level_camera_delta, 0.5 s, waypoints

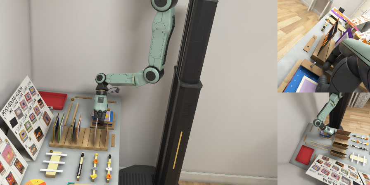R -93 1040 1576, 3 99 -12, 0 -12 -99, 6, tips 22 38 129, 24 71 131, 8 54 76, -14 51 68. Base. Camera 1071, 6 46 89, 99 -12 0

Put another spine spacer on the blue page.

R500501500500500500501t500499500i500501500m500500500r500499500 B500500500
